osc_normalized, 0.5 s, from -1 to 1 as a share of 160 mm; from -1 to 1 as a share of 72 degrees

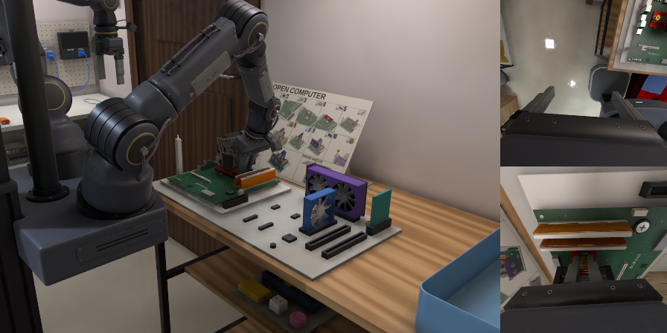R 530 -23 825, 1 37 -93, -100 -4 -2, 15. L 315 348 1073, 0 0 -100, 0 -100 0, 110. Base. Camera -344 -1014 1315, 63 70 -34, 74 -67 0

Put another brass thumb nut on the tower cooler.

[-0.004, -0.005, 0.000, 0.004, -0.003, 0.002, 0.46, 0.000, 0.000, 0.000, 0.000, 0.000, 0.000, -1.00, 0.000, 0.000, 0.000]
